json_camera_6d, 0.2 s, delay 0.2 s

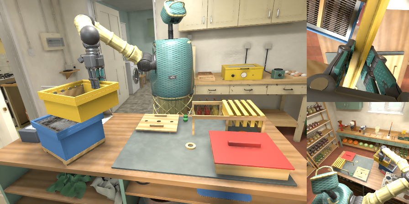R -278 -88 850, 6 95 32, 51 -31 81, 23. Base. Camera 497, -7 -94 -34
{"arm": {"position": [-0.278, -0.088, 0.850], "rotation": [-0.860, -0.112, 0.498, 0.506, -0.307, 0.806], "gripper": 0.023}, "base": [0.000, 0.000, 0.000]}

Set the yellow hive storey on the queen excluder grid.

{"arm": {"position": [-0.363, -0.085, 0.871], "rotation": [-0.825, -0.137, 0.549, 0.564, -0.272, 0.780], "gripper": 0.012}, "base": [0.000, 0.000, 0.000]}
